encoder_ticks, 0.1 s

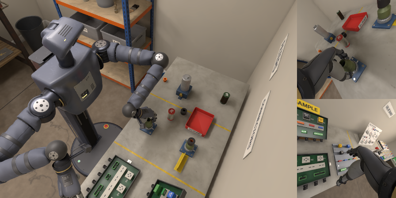R joints 66 89 -48 135 -115 99 -100, 403 -402 238, 1 0 -100, 77 -64 0, 96, tips 15 -12 123, 21 106 124, 4 106 125, -13 107 122, -28 104 102. L joints 94 17 -111 114 71 -105 160, 439 97 65, 1 0 -100, -48 -88 0, 45, tips 15 -17 125, 24 -76 125, 7 -76 125, -10 -40 66, -21 -39 59. Torso joints 734. Base. Camera 738 -434 1141, -29 51 -81, 87 50 0
2804,3060,1500,3587,743,3171,912,96,15,-12,123,21,106,124,4,106,125,-13,107,122,-28,104,102,3114,2242,780,3344,2861,856,3863,45,15,-17,125,24,-76,125,7,-76,125,-10,-40,66,-21,-39,59,734,0,0,2048

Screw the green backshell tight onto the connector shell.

2803,3062,1500,3586,743,3169,912,96,15,-12,123,21,106,124,4,106,125,-13,107,122,-28,104,102,3111,2239,783,3339,2867,853,3870,37,15,-22,125,24,-71,125,7,-71,125,-10,-40,66,-21,-39,59,733,0,0,2048
